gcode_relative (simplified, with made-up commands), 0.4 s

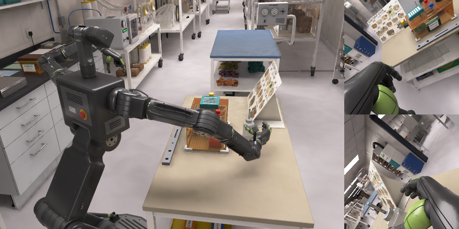R 568 -515 932, 62 78 3, 78 -62 -4, 78, tips 15 0 124, 21 93 125, 4 93 125, -12 94 122, -28 95 107. L 410 312 1112, -1 0 -100, -64 77 0, 47, tips 15 -4 124, 15 -89 125, 6 -44 75, -10 -40 66, -21 -39 59. Base. Camera -691 -1115 1665, 67 61 -44, 65 -75 -5

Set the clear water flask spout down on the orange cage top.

T1 G91 G1 X0.7 Y-1.5 Z-33.3 A-6.4 B3.0 C0.3 S77.7
T2 G91 G1 X0.0 Y0.0 Z0.0 A0.0 B0.0 C0.0 S47.2
